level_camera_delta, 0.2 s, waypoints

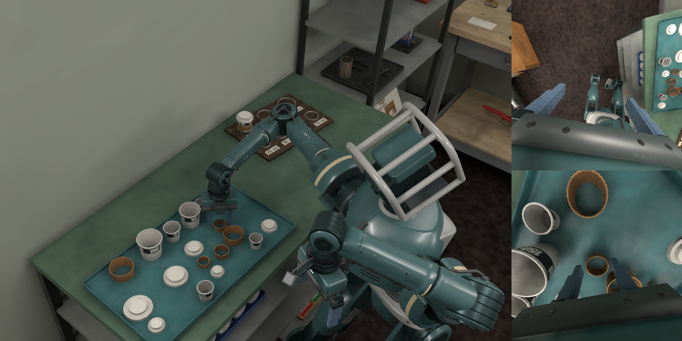R -85 1386 1269, 0 100 0, 99 0 13, 51. L 150 994 698, 0 100 0, -44 0 90, 110. Base. Camera 1422, 2 67 74, 100 -2 0

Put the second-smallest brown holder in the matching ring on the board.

R500509500 B500500500
